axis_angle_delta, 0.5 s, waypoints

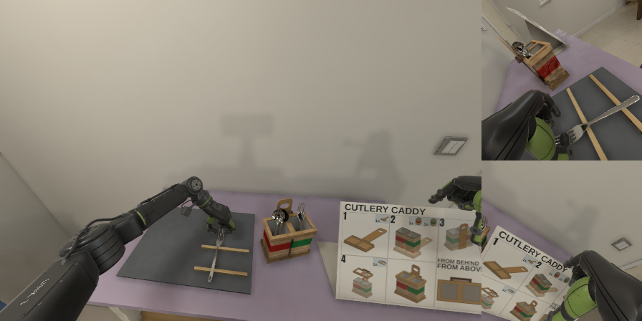R 387 -473 329, 0 0 -100, 98 -17 0, 68, tips 15 -10 124, 15 102 125, 6 43 74, -10 41 66, -21 40 59. L 526 90 53, -14 0 -99, 8 100 -1, 18, tips 17 -24 107, 17 -70 108, 6 -43 74, -10 -40 66, -22 -39 59. Camera 113 1 631, 86 3 -51, 3 -100 0

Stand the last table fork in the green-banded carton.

right position: 0.0 0.0 0.0; rotation: 0.38 -0.08 0.92 0.1; gripper: 6.8; thumb: 0.1 0.0 0.0; index: 0.0 0.1 0.0; middle: 0.0 0.0 0.0; ring: 0.0 0.0 0.0; little: 0.0 0.0 0.0
left position: -0.4 0.9 -2.3; rotation: 0.19 0.98 0.00 3.8; gripper: 1.8; thumb: 0.0 0.0 0.0; index: 0.0 0.0 0.0; middle: 0.0 0.0 0.0; ring: 0.0 0.0 0.0; little: 0.0 0.0 0.0
